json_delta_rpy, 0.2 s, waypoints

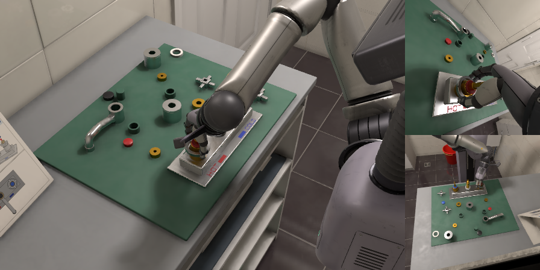R 413 -111 75, 0 0 -100, 68 -74 0, 47, tips 12 10 104, 20 70 105, 5 70 105, -8 36 47. Camera 148 544 815, 26 -66 -71, -93 -37 1

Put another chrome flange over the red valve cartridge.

{"arm": {"position": {"x": 0.0, "y": 0.1, "z": -4.0}, "grip": 0.41, "thumb": {"thumb_x": 0.3, "thumb_y": 14.6, "thumb_z": -1.8}, "index": {"index_x": -0.1, "index_y": -8.1, "index_z": -0.8}, "middle": {"middle_x": 0.0, "middle_y": -6.4, "middle_z": -1.1}, "ring": {"ring_x": 0.0, "ring_y": -0.7, "ring_z": 0.7}}}
